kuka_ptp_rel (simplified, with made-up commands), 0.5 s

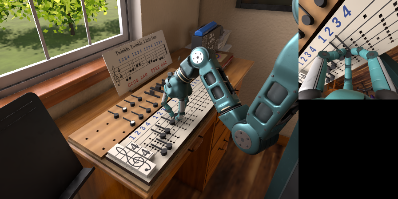R joints 70 6 124 27 -97 148, 250 -308 53, 2 0 -100, -90 44 -2, 14, tips 0 -14 151, 15 8 152, -13 8 152. Torso joints 635. Base. Camera 432 315 528, -11 -84 -53, -99 15 -3

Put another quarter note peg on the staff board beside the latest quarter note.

PTP_REL {A1 -0.34, A2 0.38, A3 -0.44, A4 -0.21, A5 0.08, A6 0.23}
GRIP(0.1)
